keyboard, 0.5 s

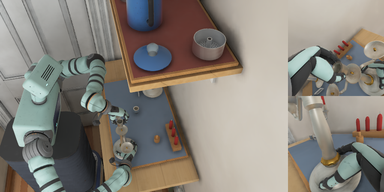R -134 1238 650, -45 49 75, 83 -9 55, 81, tips 13 -8 103, 20 89 104, 5 90 105. L -136 999 655, -1 100 1, -97 0 -23, 25, tips 13 -21 104, 20 -58 105, 5 -58 105. Base. Camera 1273, -2 78 63, 100 3 0

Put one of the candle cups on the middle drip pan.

R> x11 L> f12 s1 x15
